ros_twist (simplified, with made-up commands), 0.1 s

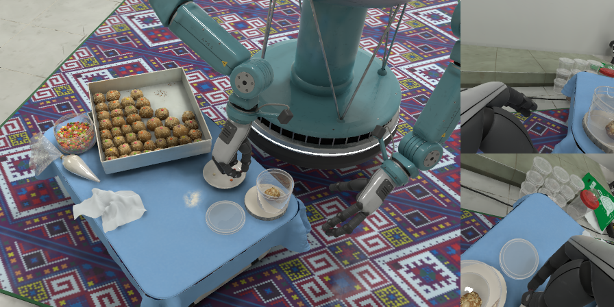R 435 -118 93, -22 23 -95, 75 -58 -32, 0, tips 16 37 124, 16 56 125, 6 44 72. L 428 90 32, 3 -76 -65, -100 -3 0, 96, tips 15 12 123, 21 -106 124, 4 -106 125. Camera 1102 39 851, -67 -18 -72, -28 96 2

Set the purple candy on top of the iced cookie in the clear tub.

right_twist: {linear: {x: 0.001, y: -0.001, z: 0.020}, angular: {x: -0.10, y: -0.10, z: 0.67}}
right_gripper: {position: 0.000}
right_thumb: {thumb_x: 0.000, thumb_y: 0.000, thumb_z: 0.000}
right_index: {index_x: 0.000, index_y: 0.000, index_z: 0.000}
right_middle: {middle_x: 0.000, middle_y: 0.000, middle_z: 0.000}
left_twist: {linear: {x: 0.000, y: 0.000, z: 0.000}, angular: {x: 0.00, y: 0.00, z: 0.00}}
left_gripper: {position: 0.096}
left_thumb: {thumb_x: 0.000, thumb_y: 0.000, thumb_z: 0.000}
left_index: {index_x: 0.000, index_y: 0.000, index_z: 0.000}
left_middle: {middle_x: 0.000, middle_y: 0.000, middle_z: 0.000}
